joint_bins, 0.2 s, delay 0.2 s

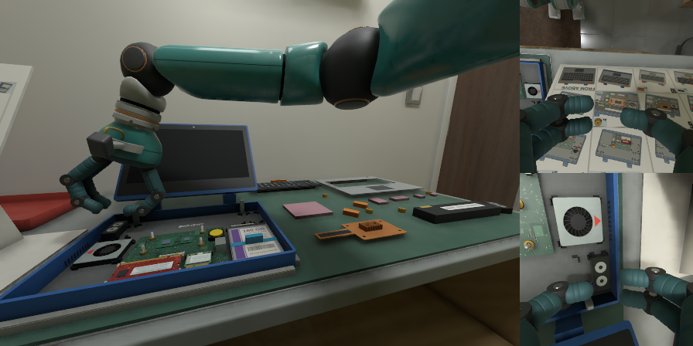R joints 108 24 -69 76 89 -75 -16, 510 141 48, -1 32 -95, 0 95 32, 24, tips 0 -21 130, 12 20 130, -12 20 131. L joints 108 104 -52 119 118 -107 -42, 371 342 248, 0 1 -100, 1 100 1, 24, tips 0 22 129, 12 -20 131, -12 -20 130. Torso joints 401. Base. Camera 188 -24 164, 95 -25 -18, -25 -97 0

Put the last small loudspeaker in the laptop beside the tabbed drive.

128 129 128 131 128 128 131 48 128 128 128 128 128 128 128 128 128 128 128 128 128 128 128 128 49 128 128 128 128 128 128 128 128 128 128 128 128 128
